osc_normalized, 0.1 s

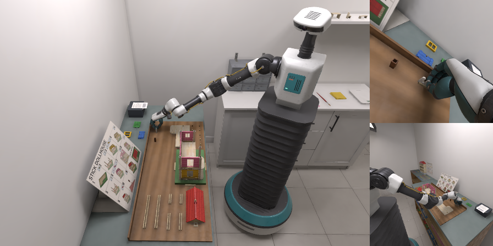R 337 -756 42, 4 -6 -100, 50 -86 7, 0, tips 17 44 121, 22 59 122, 5 58 122, -12 67 122, -28 69 109. Base. Camera 1325 56 1119, -67 -39 -63, -51 86 0

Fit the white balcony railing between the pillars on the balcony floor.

[0.000, 0.000, 0.025, 0.000, 0.000, 0.000, 1.00, 0.000, 0.000, 0.000, 0.000, 0.000, 0.000, 0.000, 0.000, 0.000, 0.000, 0.000, 0.000, 0.000, 0.000, 0.000, 0.000, 0.000, 0.000]
